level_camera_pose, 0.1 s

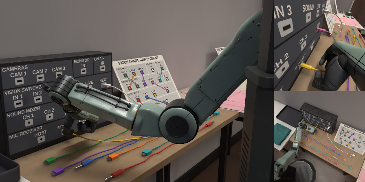R -221 378 971, -33 90 28, 64 0 77, 10, tips 22 36 129, 23 77 131, 8 53 89, -13 48 80. Base. Camera 1205, 0 22 98, 100 0 0
R445594493467590528564500577010t500500500i500500500m500500500r500500500 B500500500

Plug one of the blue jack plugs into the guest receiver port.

R447593490464590524555500584010m500500499
